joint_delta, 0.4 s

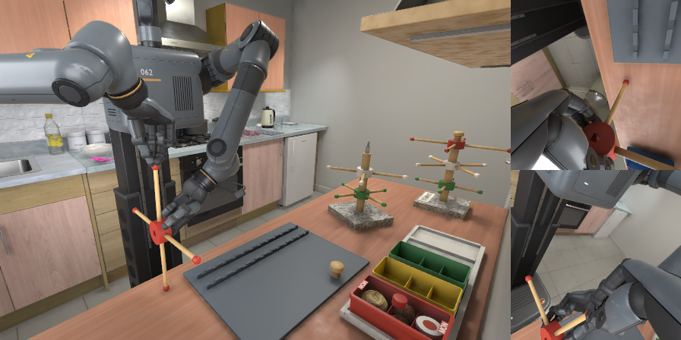R joints 23 82 -24 116 -59 84 99, 361 -196 333, 1 1 -100, -41 91 1, 0, tips 17 41 123, 24 53 125, 6 46 122, -13 41 64. L joints 108 12 -126 92 -133 -24 102, 364 -192 163, 16 -96 -24, 68 -7 73, 46, tips 18 -16 123, 26 -78 125, 6 -78 125, -14 -43 56. Torso joints 832. Base. Camera 872 -457 474, -62 72 -30, 76 65 0

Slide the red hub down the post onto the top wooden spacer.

R497501495497494501497500t500499500i500501500m500501501r500500500 L505501500501501497504485t500476495i501515498m498515496r500500500 T499 B500500500
